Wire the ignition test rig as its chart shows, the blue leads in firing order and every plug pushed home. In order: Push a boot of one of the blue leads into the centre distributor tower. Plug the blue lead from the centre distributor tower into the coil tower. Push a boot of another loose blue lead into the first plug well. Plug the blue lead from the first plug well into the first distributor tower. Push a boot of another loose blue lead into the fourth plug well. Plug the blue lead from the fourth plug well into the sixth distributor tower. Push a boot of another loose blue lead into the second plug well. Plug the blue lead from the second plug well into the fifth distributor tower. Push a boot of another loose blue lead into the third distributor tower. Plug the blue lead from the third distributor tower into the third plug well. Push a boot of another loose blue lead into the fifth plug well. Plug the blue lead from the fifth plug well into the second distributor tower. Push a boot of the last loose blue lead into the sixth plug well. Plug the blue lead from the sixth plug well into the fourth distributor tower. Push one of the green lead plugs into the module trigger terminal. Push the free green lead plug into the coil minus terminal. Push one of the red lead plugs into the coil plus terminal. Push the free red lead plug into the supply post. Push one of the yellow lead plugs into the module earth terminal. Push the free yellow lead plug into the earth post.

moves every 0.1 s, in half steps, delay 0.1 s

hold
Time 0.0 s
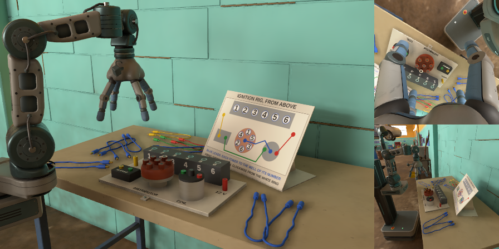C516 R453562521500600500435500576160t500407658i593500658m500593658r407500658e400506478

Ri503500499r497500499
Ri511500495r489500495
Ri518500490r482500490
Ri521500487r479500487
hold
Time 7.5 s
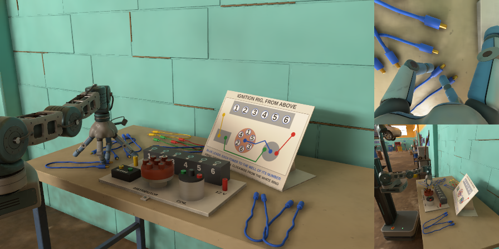C516 R414628593499600500490500401025t500478658i624500638m500522657r376500638e400570523

hold
R498502500
hold
R500502500
R502504500
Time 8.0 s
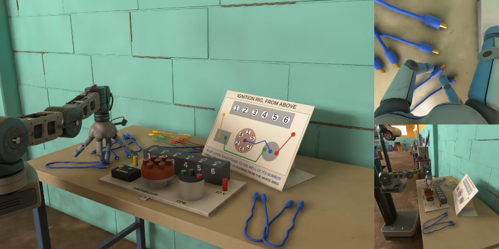C516 R414628593500600500490500401025t500478658i624500638m500522657r376500638e400571523

R500504500
hold
hold
hold
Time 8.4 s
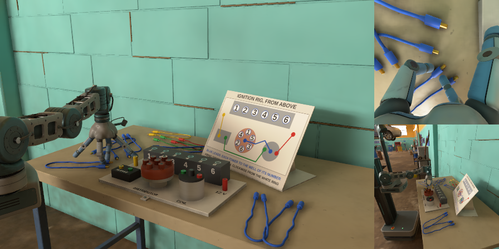C516 R414629593500600500490500401025t500478658i624500638m500522657r376500638e400572523

hold
R500502500
R500504500
hold
R500502500
R500502500
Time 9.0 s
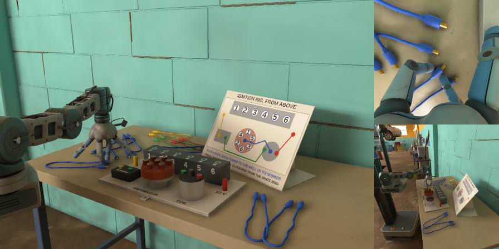C516 R414629593500600500490500401025t500478658i624500638m500522657r376500638e400572523

R500504500
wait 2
R500500500t500499500
Rt500505500m500495500
hold
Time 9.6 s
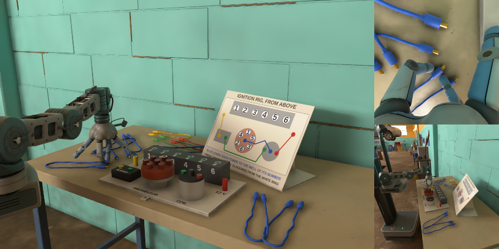C516 R414629593500600500490500401024t500479657i624500638m500521657r376500638e400572523

Rm500495500
Rt500505500m500495500
Rt500505500m500495500
Rt500503500m500497500
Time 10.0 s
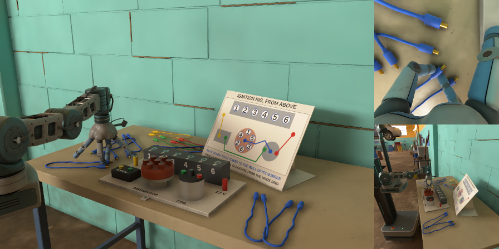C516 R414629593500600500490500401013t500484658i624500638m500517658r376500638e400572523

Rt500503498i499500501m500495497
Rt500506496i496500504m500489494r503500503
R500500500t500508495i493500506m500485492r507500506
R500490500m500486492r507500506
